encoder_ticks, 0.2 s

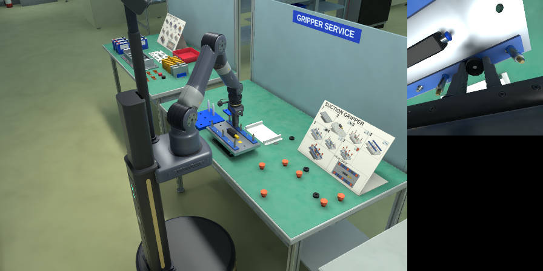R joints -23 48 97 0 35 32, 448 168 87, 0 0 -100, 15 99 0, 28. Torso joints 582. Base. Camera -480 -1325 1140, 37 76 -54, 88 -47 -5
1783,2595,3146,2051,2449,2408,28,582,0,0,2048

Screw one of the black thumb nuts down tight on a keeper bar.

1783,2594,3147,2050,2449,2721,0,582,0,0,2048
